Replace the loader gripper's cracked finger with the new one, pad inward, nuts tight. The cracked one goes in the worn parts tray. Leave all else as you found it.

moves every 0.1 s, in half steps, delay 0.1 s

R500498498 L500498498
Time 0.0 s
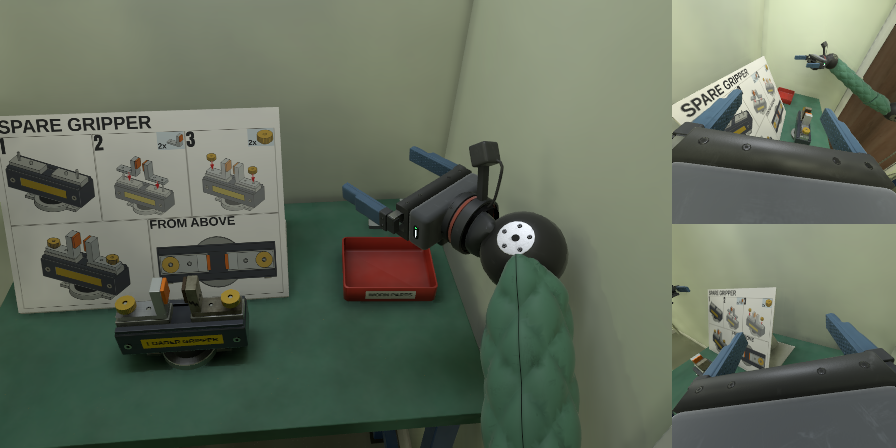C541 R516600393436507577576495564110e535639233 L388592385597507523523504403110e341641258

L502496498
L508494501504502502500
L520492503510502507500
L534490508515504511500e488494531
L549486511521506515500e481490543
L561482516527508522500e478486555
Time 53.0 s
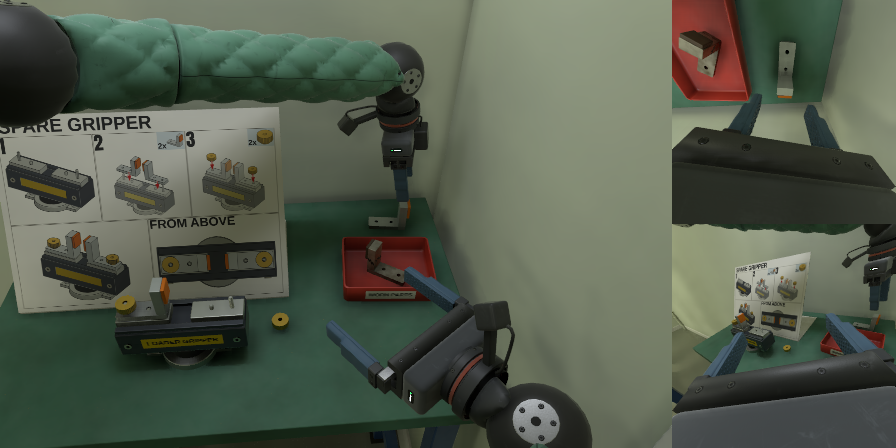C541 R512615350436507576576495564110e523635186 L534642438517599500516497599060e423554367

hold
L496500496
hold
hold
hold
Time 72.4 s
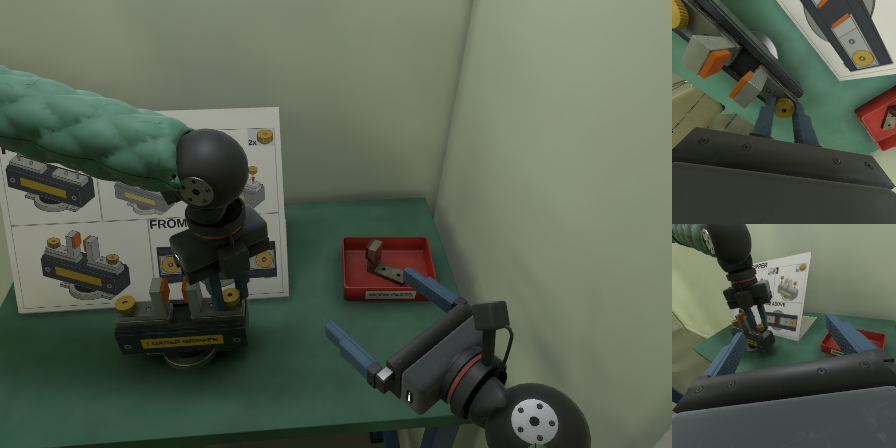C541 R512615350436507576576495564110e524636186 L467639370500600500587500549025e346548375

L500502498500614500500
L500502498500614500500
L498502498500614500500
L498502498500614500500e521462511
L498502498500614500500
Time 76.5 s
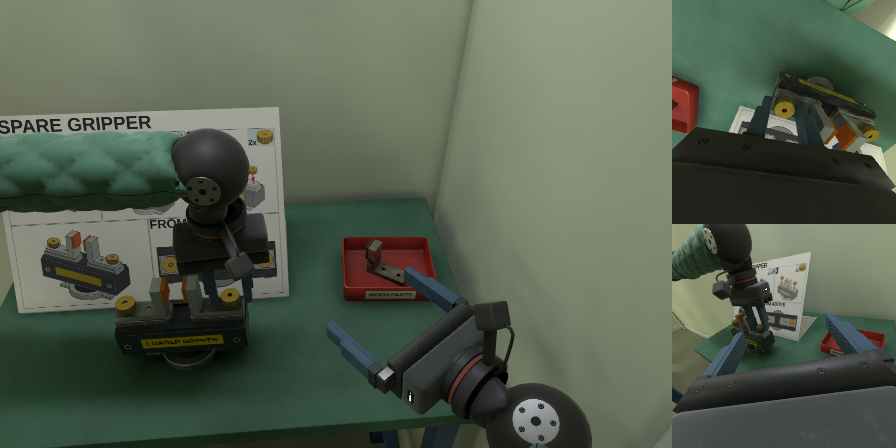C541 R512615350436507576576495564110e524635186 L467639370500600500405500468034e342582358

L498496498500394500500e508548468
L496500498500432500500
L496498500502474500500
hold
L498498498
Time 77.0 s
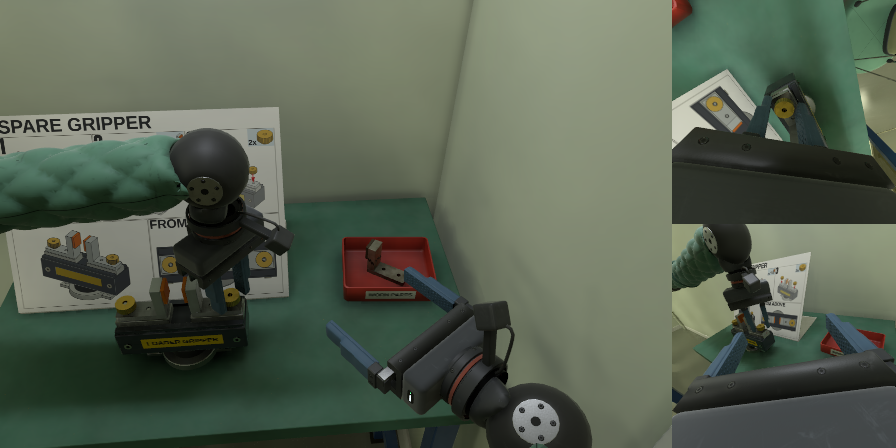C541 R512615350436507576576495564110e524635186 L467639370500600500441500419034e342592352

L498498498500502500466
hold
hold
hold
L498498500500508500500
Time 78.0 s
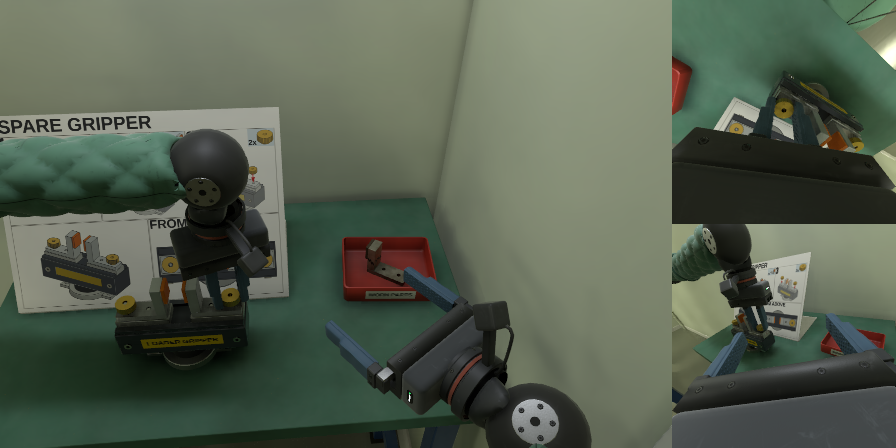C541 R512615350436507576576495564110e524635186 L467639369500600500405500470024e342584357

L498498500500616500500e504444534
L500498500500618500500
L500498500500616500500
L500498500500614500500e508448529
L500498500500616498500
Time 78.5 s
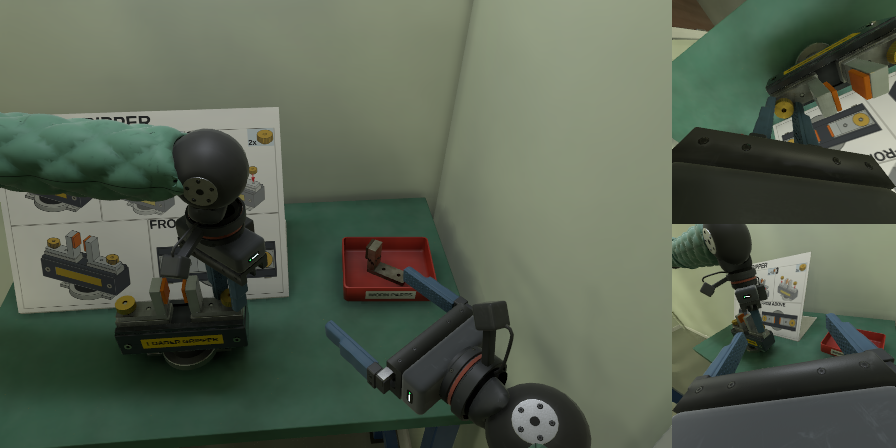C541 R512615350436507576576495564110e524636186 L467639369500600500434500575024e342568367

L500498500500616498500e510446527
L500498500500618500500
L500498498500616500500
L500498498500618498500
L500498498500616498500e515454519
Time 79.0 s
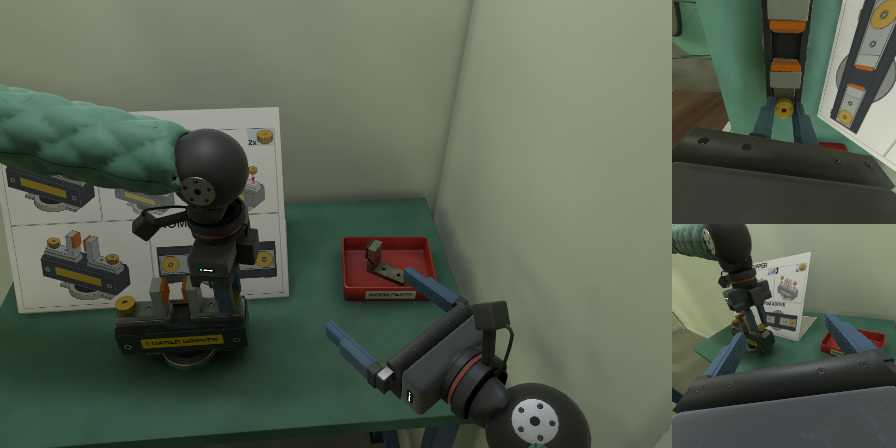C541 R512615350436507576576495564110e524635186 L466639370500600500531500595024e344556372

L500498498500616500500
L500498498502614500500
L500498498500616500500e517458517
L500498498500614500500
L500498498500614500500
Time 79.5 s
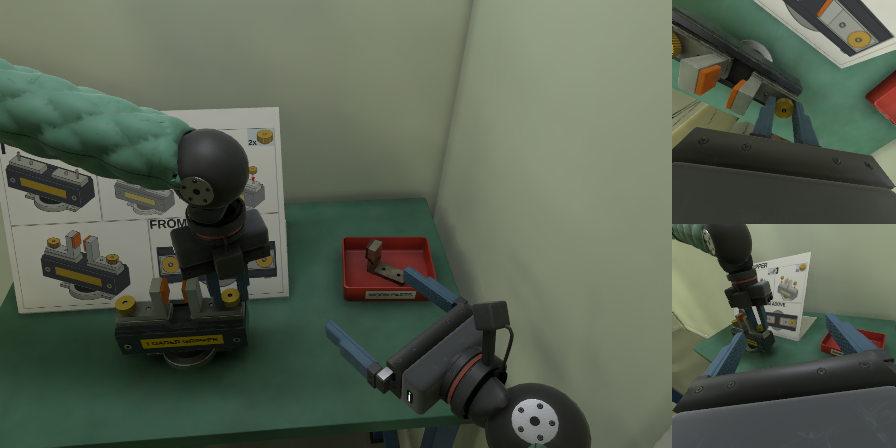C541 R512615350436507576576495564110e524635186 L467639370500600500595500531024e347546376

L500498498500616500500e519460513
L498498498500616498500
L498498498500616498500
L498498498500614500500e521464509
L498498498500616500500
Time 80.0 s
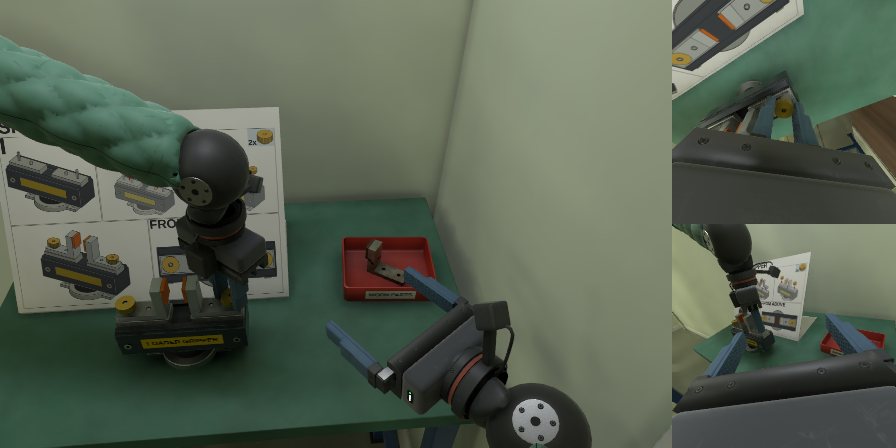C541 R512615350436507576576495564110e524636186 L467640370500600500575500433024e351536379

L498498498500608500500
L498498498500568500500
L498498498500528500500
hold
hold
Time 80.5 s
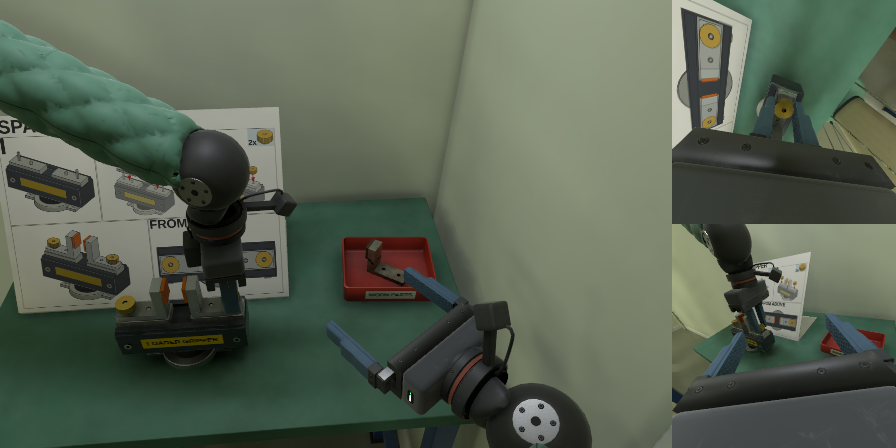C541 R512615350436507576576495564110e523635186 L467640370500600500522500402024e354529381

L498498498500500500510
hold
hold
hold
L498496498500492500500
L496496498500454500500e498514498
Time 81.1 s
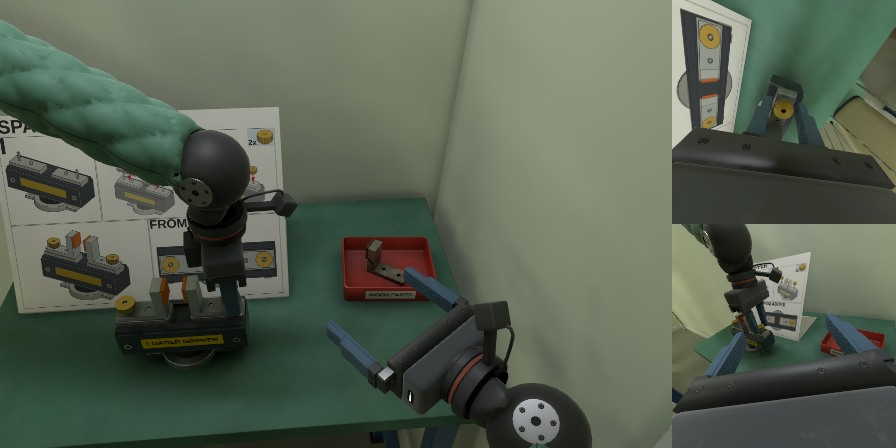C541 R512615350436507576576495564110e523635186 L467640370500600500522500402034e355529381

L496498498500412498500
L496498498500388498500e485538491
L498498498500386500500
L498498498500384500500
L498500498500384500500e489542489
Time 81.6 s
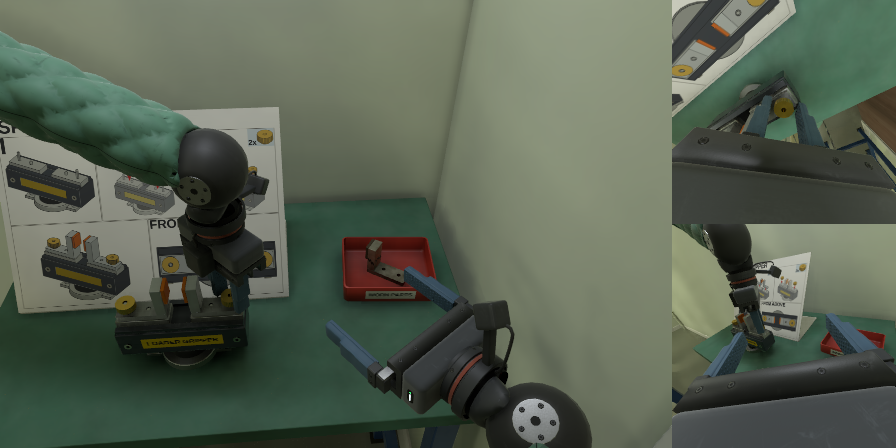C541 R512615350436507576576495564110e523635186 L467639370500600500581500442034e351535379

L498498500500384500500
L500496500502384500500
L498498498500386500500
L498498498500384500500e491544485
L496498498500386500500
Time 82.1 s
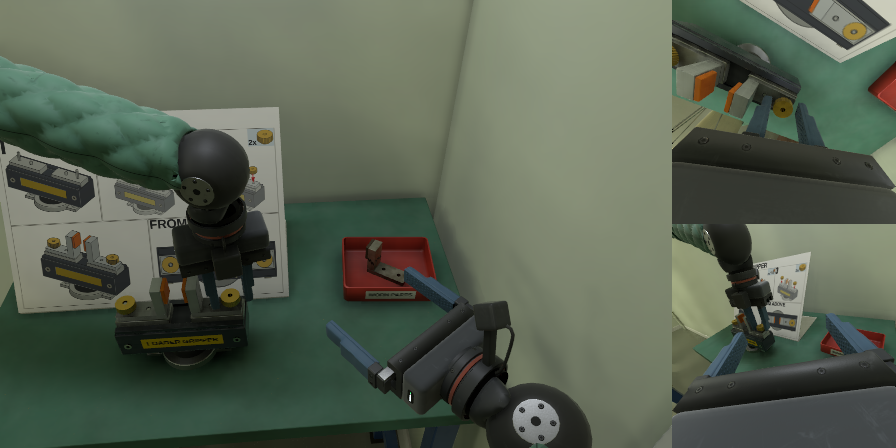C541 R512615350436507576576495564110e524635186 L467639370500600500591500542034e347546376

L496498498500384500500
L498498498500384500500e491546483
L498498498500386500500
L498498498502386500500
L498498498502384500500e495546480
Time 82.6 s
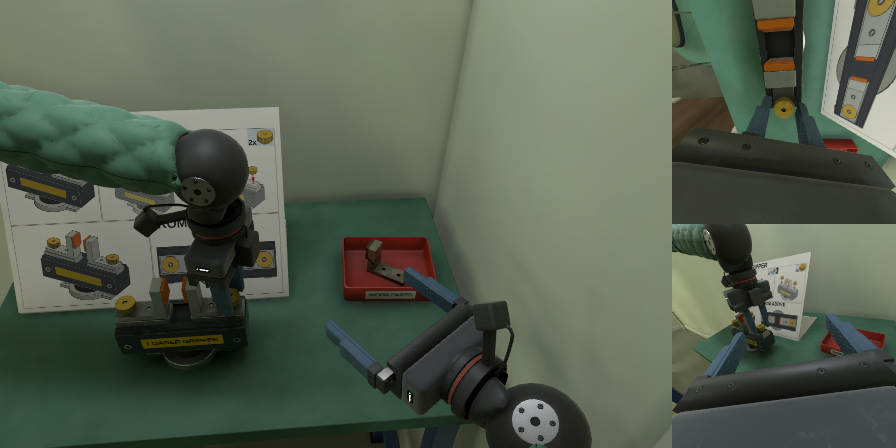C541 R512615350436507576576495564110e524636186 L467639370500600500510500600034e344557372

L498498498500386500500
L498498498500384500500
L498498496500384500500e498552474
L498498498500386500500
L498498500500388500500
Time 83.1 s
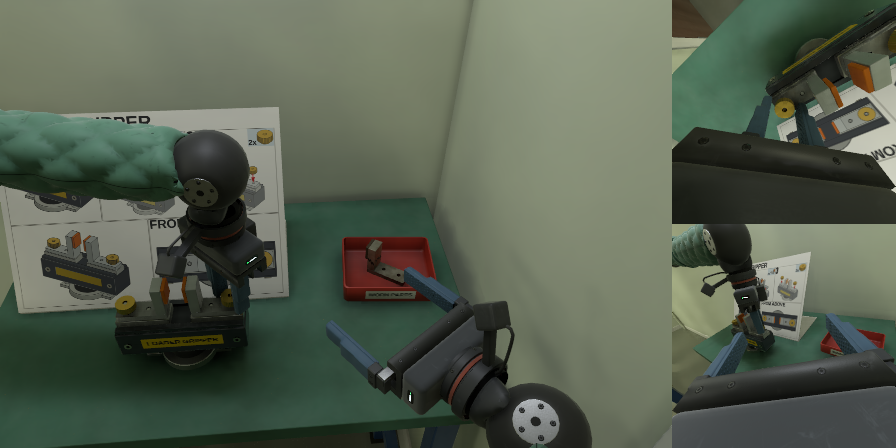C541 R512615350436507576576495564110e524635186 L467640370500600500418500558034e342570365

L498498498502388500500e502550472
L498496498502384500500
L498498498502384500500e504552468
L498500498500384500500
L498498498500394500500e508550466
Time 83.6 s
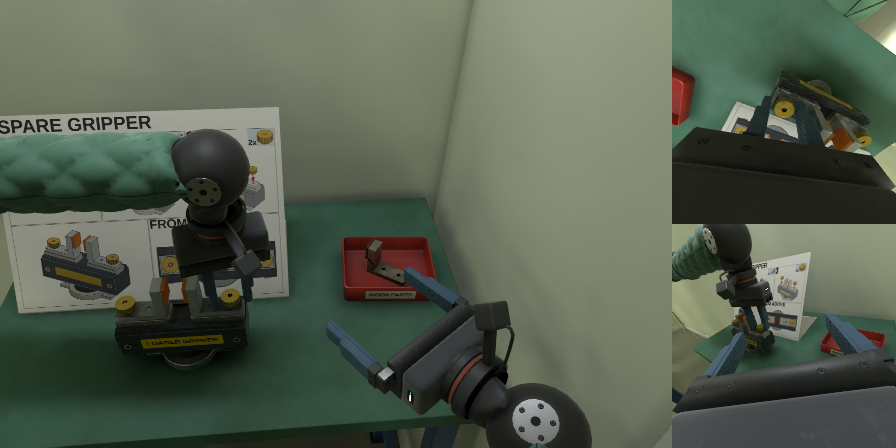C541 R512615350436507576576495564110e524635186 L467640370500600500409500459034e342584357

L498498498500432500500
L496498500502474500500
hold
hold
L498496498500500500466
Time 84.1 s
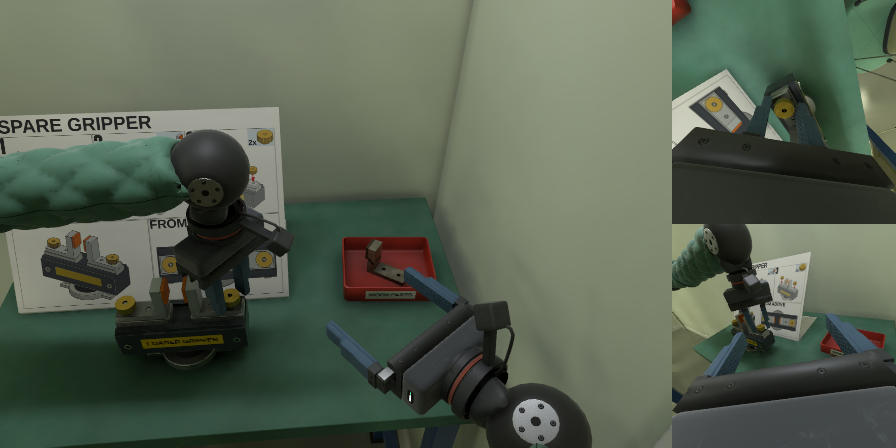C541 R512615350436507576576495564110e524635186 L467640370500600500441500420034e342591352

hold
hold
hold
L498498498500508498500
L498498498500546498500
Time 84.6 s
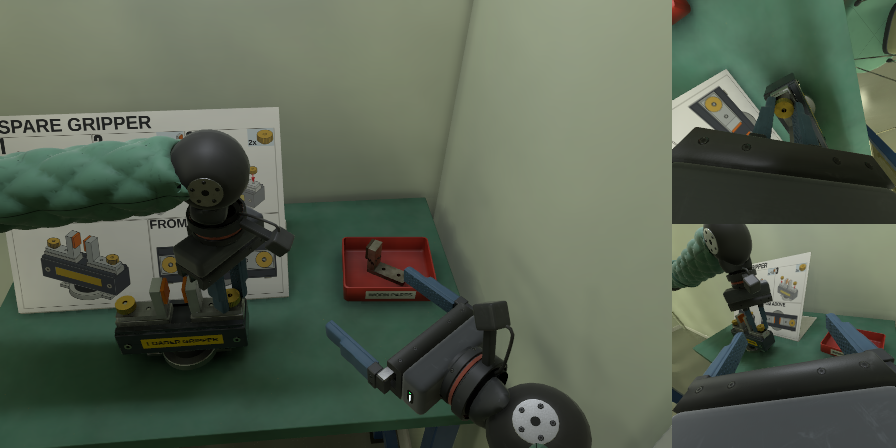C541 R512615350436507576576495564110e524635186 L467640370499600500441500419025e343591352

L498498498500588500500e498454532
L498498498500610500500
L498498498500614500500
L498498498500616500500e502444536
L498498500500616500500
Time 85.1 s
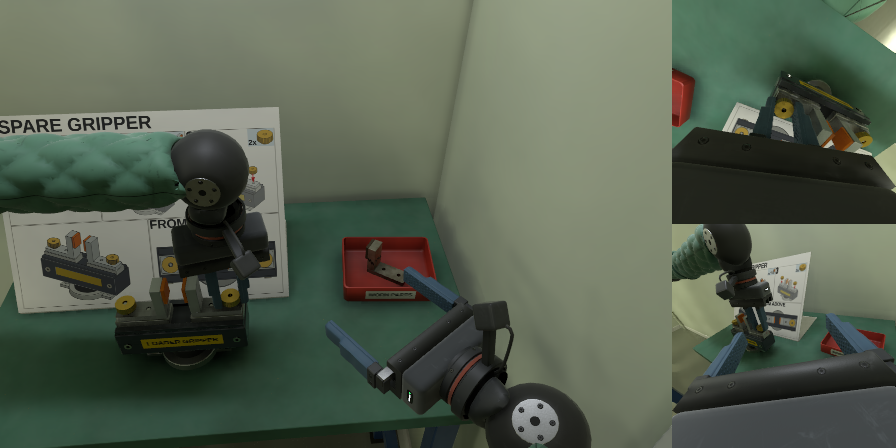C541 R512615350436507576576495564110e523635186 L467640370500600500400500490025e341578361

L500498500500616500500
L500498500500616500500e506448530
L500498498500616498500
L500498498500614498500e508448527
L500498498500616500500
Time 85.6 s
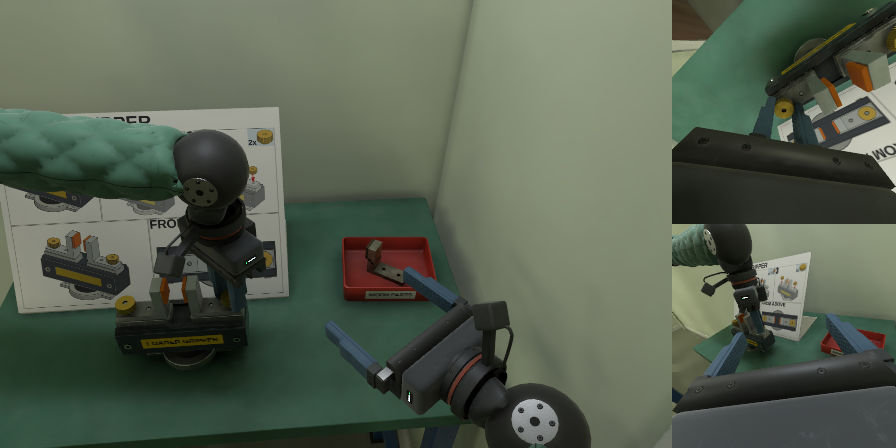C541 R512615350436507576576495564110e524635186 L467640370500600500441500581025e343565368

L500498498500616500500
L500498498500616498500e513452523
L500498498500614498500
L500498498500614500500
L500498498502616500500
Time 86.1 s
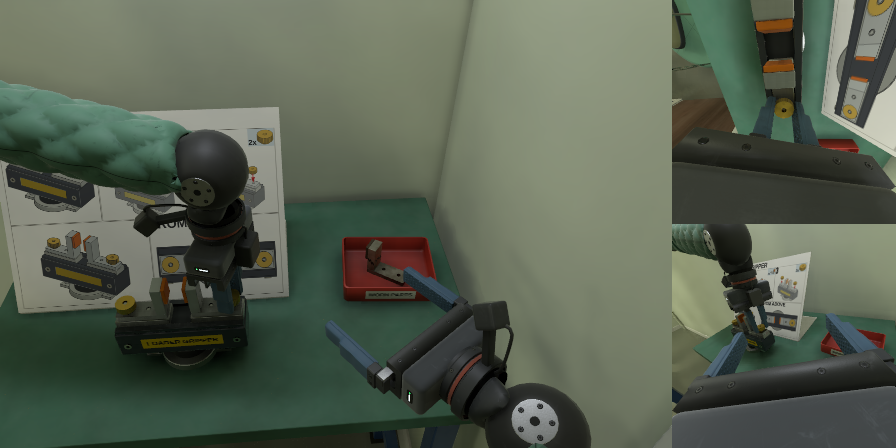C541 R512615350436507576576495564110e524635186 L467640370500600499540501591024e345552374

L500498498500616498500e517456517
L498498498500616498500
L498498498500616500500
L498498498502618500500
L500498498500614500500e519460513
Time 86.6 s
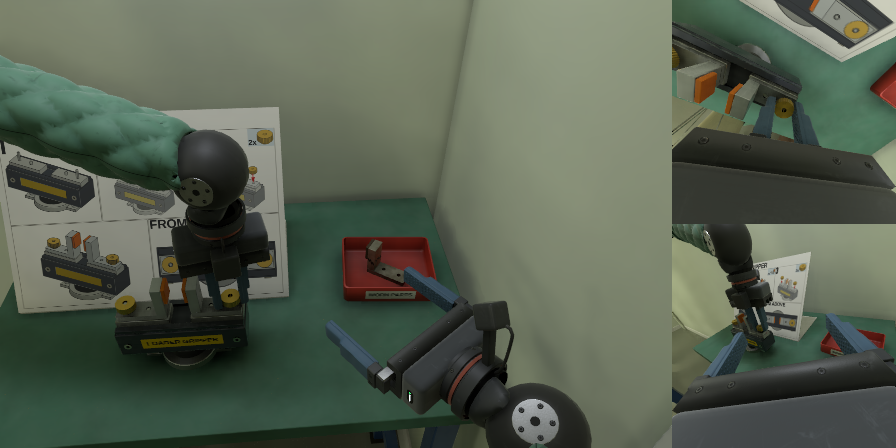C541 R512615350436507577576495564110e524635186 L467640370500600499598500521024e348543377

L500498498500612500500
L500498498500616500500
L498498498500618498500e519464509
L498498498500614498500
L498498498500606500500
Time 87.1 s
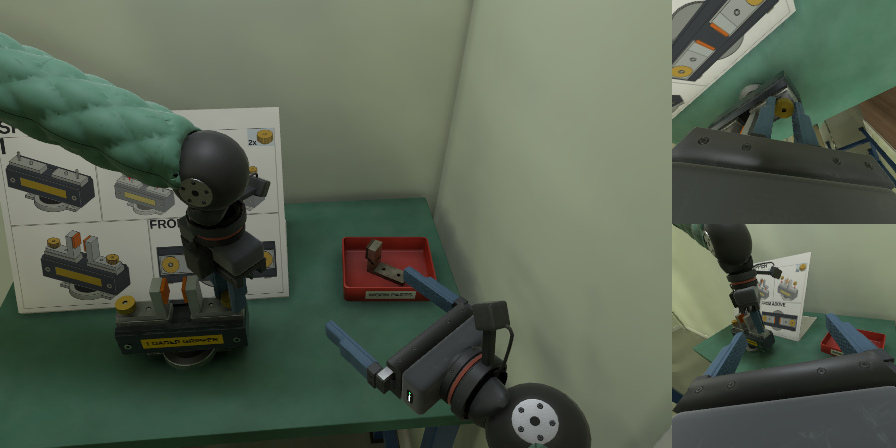C541 R512615350436507576576495564110e523635186 L467640370500600500559500419024e354531380

L498498498500568500500
hold
L498498498500504500500
hold
L498498498500500500510
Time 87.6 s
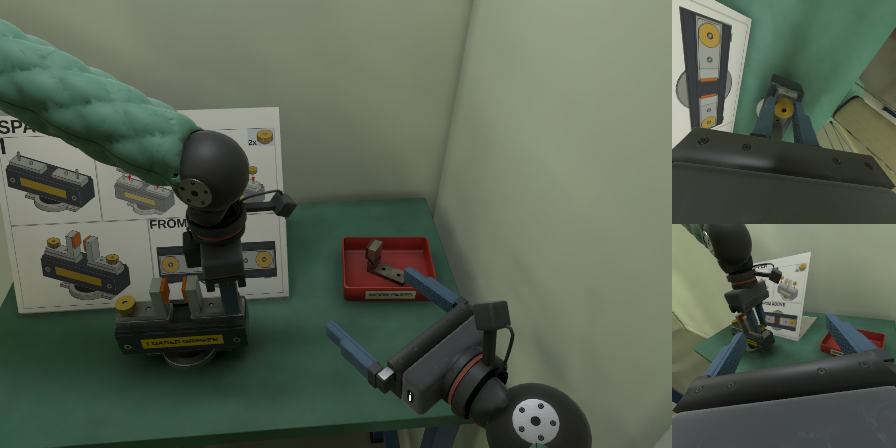C541 R512615350436507576576495564110e523635186 L467640370500600500522500402024e355528381

hold
hold
hold
L498496500500492500500
L498496500500454498500
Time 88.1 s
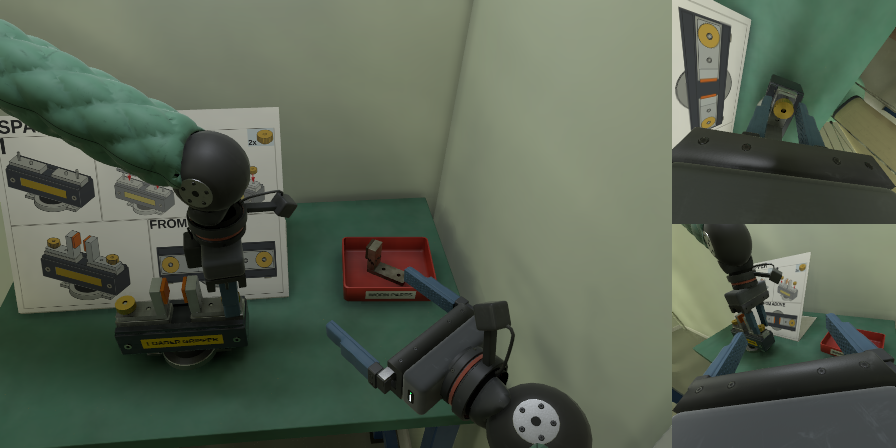C541 R512615350436507576576495564110e523635186 L467640370499600500524500403034e355528381

L498498498500412498500e490530493
L496498498500390500500
L498496498502386500500
L498498498502386500500e489540491
L498498498500386500500
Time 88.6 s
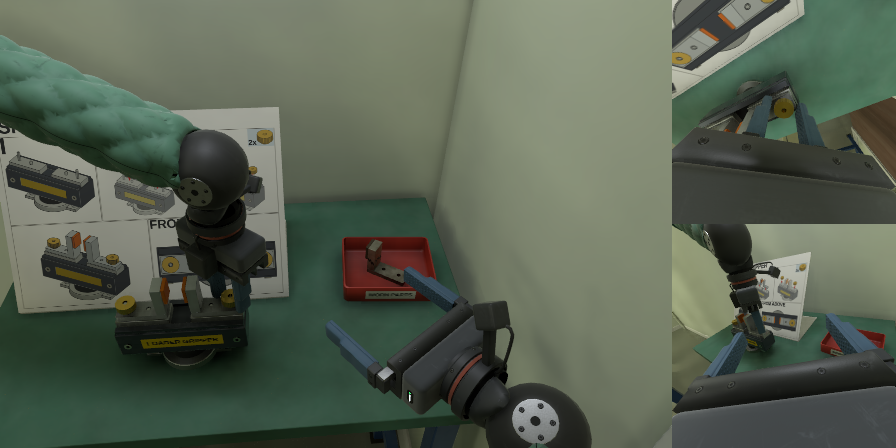C541 R512615350436507576576495564110e523635186 L467640370500600500587500451034e351535379

L498498498500384500500
L498498498500384500500e487542487
L498498496500384500500
L498496498500386500500
L498498498500386500500
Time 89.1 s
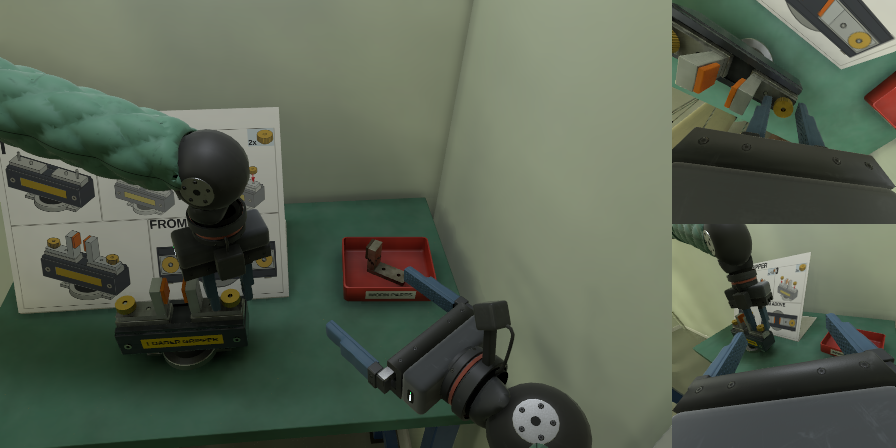C541 R512615350436507576576495564110e524635186 L467640370500600500586500551034e347545376

L496498498500384500500e491540485
L498498500502386500500
L498498500502386500500
L498498498500384500500
L498498498500386500500e493548480
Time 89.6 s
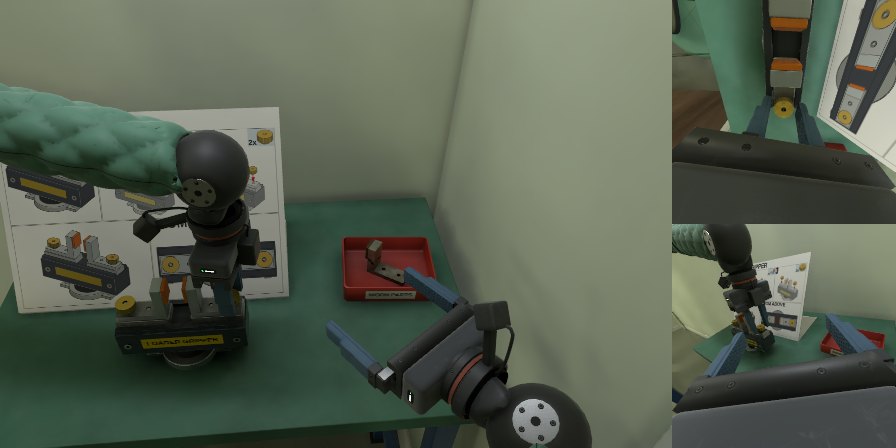C541 R512615350436507576576495564110e524635186 L467640370500600500500500600034e344557372

L498498498500384500500
L498498498500384500500
L498498498500386500500e496548476
L498498498502384500500
L498496498502386500500
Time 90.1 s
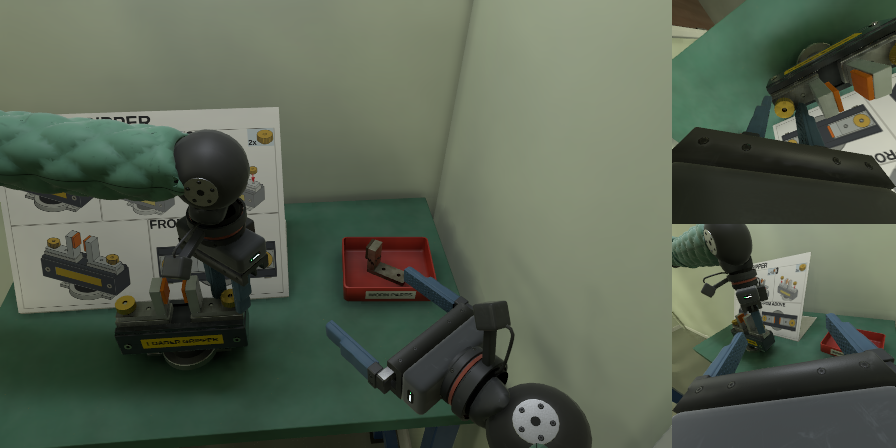C541 R512615350436507576576495564110e524636186 L467640370500600500413500549034e342570366

L498498496500386500500e500552470
L498498498500384500500
L498498498502386500500
L498498498502384500500e506554466
L498498498502394500500
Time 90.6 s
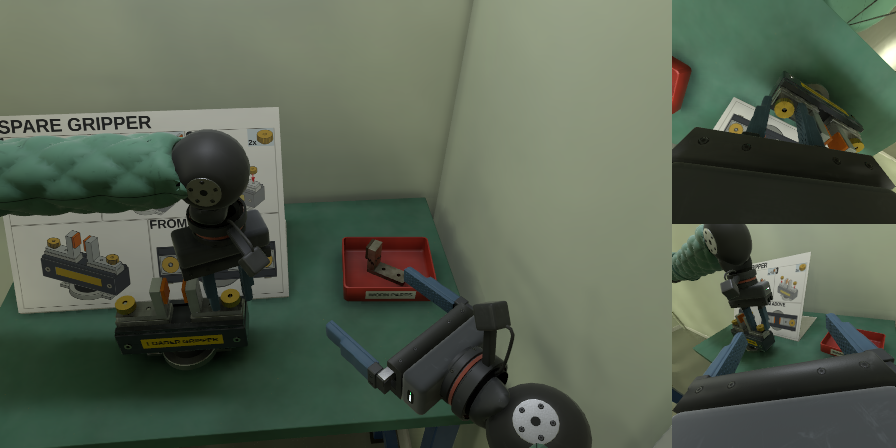C541 R512615350436507576576495564110e524635186 L467640370500600500419500441034e342586355

L498498500500432500500
hold
hold
L496498498502500500500
hold
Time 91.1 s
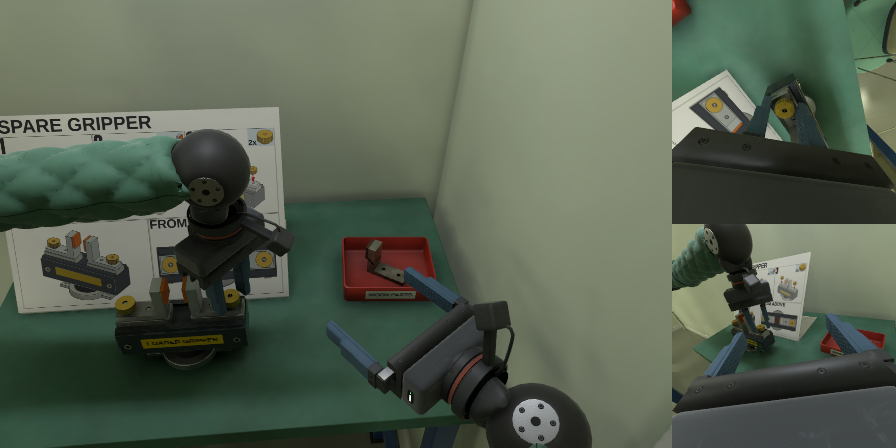C541 R512615350436507576576495564110e524635186 L467640370500600500440499420034e343591353

hold
L498496498500500500466
hold
hold
hold
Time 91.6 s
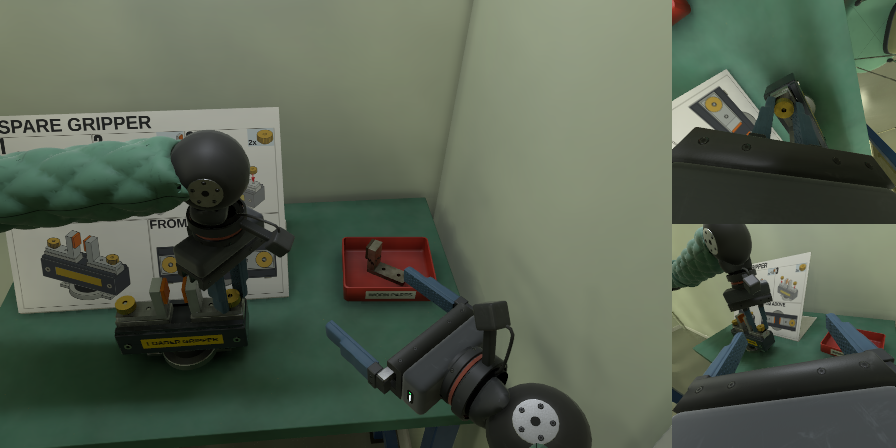C541 R512615350436507576576495564110e524635186 L467640370499600500441500419025e343591352

L498498500500508498500
L498498500500546498500e499474520
L498498500500588500500
L498498500500612500500
L498498500500614500500e500442536
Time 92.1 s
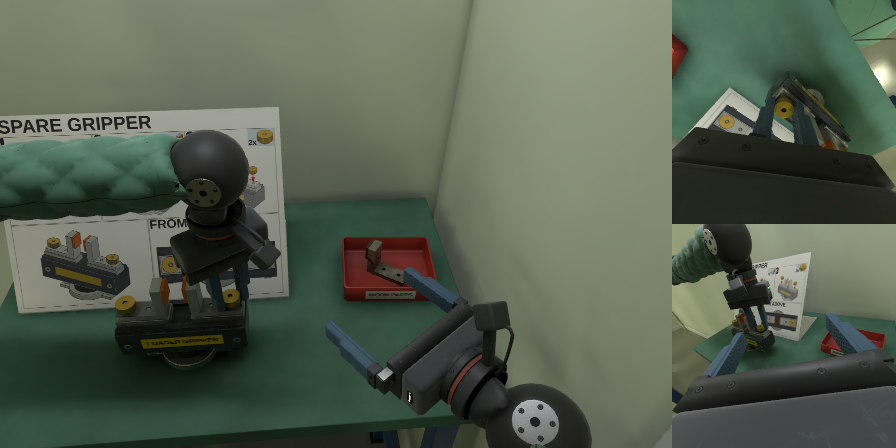C541 R512615350436507576576495564110e524636186 L467640369500600500413500450025e342586356

L498498500500618500500
L498498500500616500500
L500498500500616500500e506446532
L500498500500618500500
L500498500500616500500
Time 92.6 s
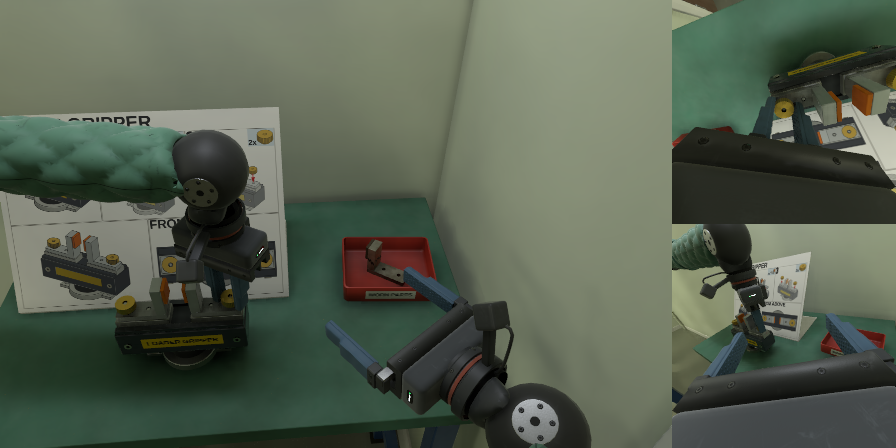C541 R512615350436507576576495564110e524635186 L467640369500600500414500551025e342572364

L500498500500616500500e510450527
L500498500500616498500
L500498498500616498500
L500498498500614500500e514452523
L500498498500618500500
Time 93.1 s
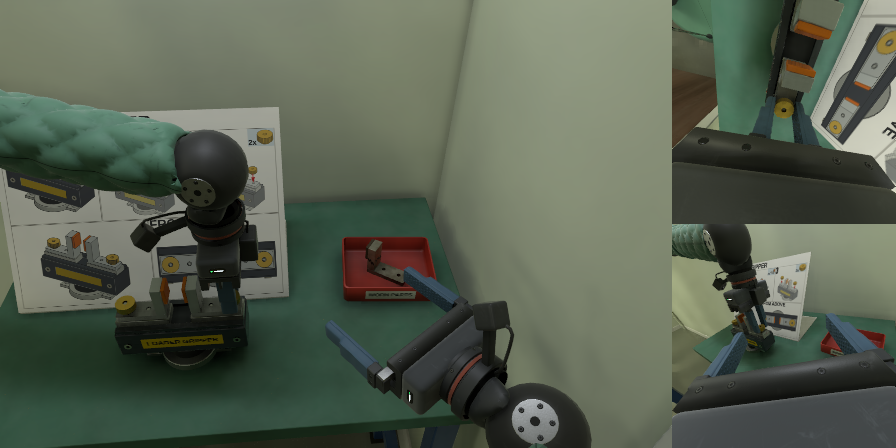C541 R512615350436507576576495564110e524636186 L466640370500600500510500599025e344557372

L500498498500616500500
L500498498500618500500e517452519
L500498498500616500500
L500498498500614500500
L500498498500614500500
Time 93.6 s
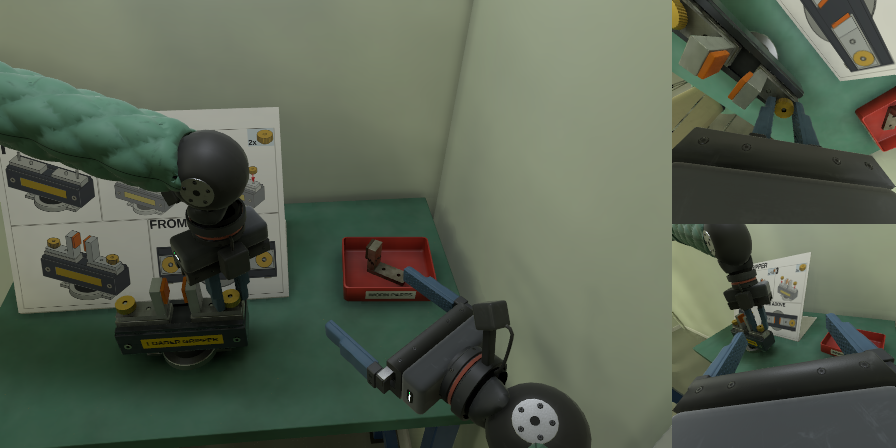C541 R512615350436507576576495564110e524635186 L467640370500600500591500542025e348545376

L500498498500618500500e519456515
L500498498500614500500
L498498498500614500500
L498498498500616500500
L498498498500614500500e521464509
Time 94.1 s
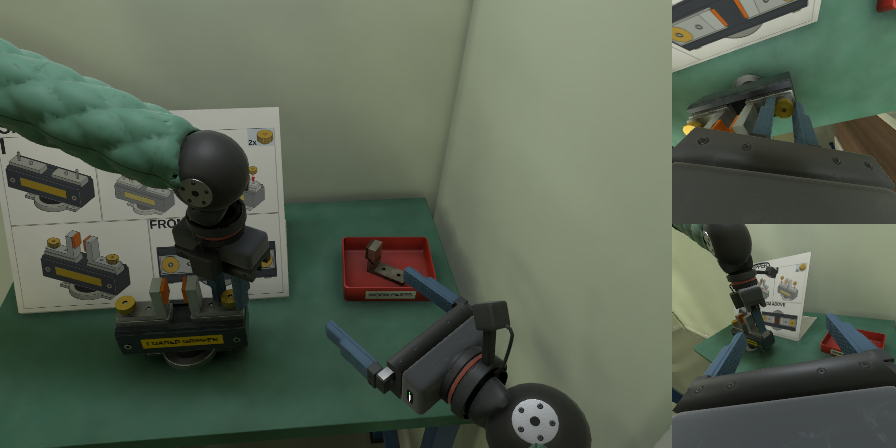C541 R512615350436507576576495564110e524636186 L467640370500600500587500451025e351536379

L498498498500618500500
L498498498500610500500
L498498498500570500500
hold
L498498498500504500500
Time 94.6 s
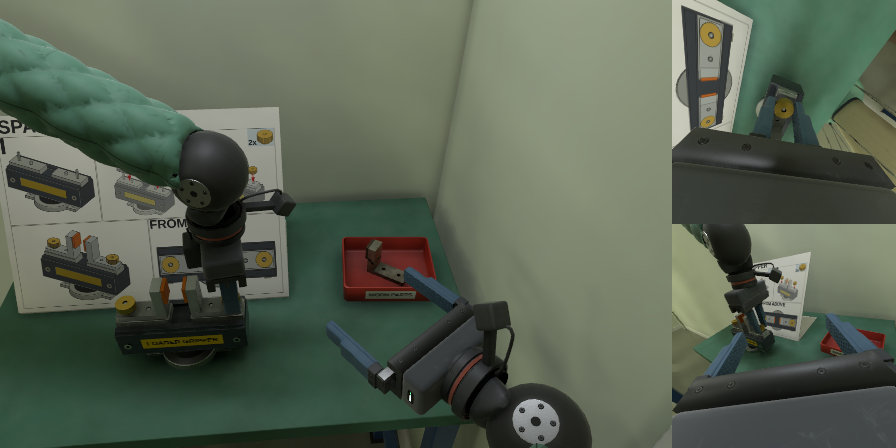C541 R512615350436507576576496564110e524635186 L467640370500600500522500402025e355528381

hold
L498498498500500500510
L498498498500500500509
hold
hold
L498496498500492500500
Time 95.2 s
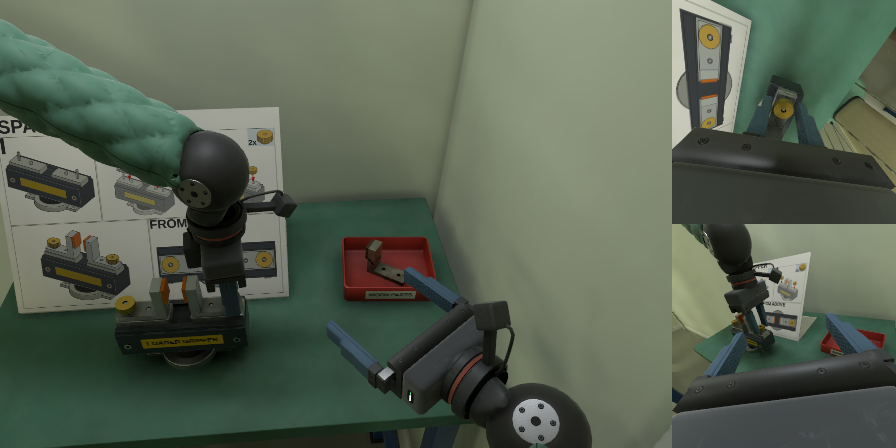C541 R512615350436507576576495564110e524635186 L467640370500600500522500402034e355528381

L496496498500454500500e498512498
L496498498500410500500
L498498498500390500500
L498498498500386500500e487540491
L498496500500384500500
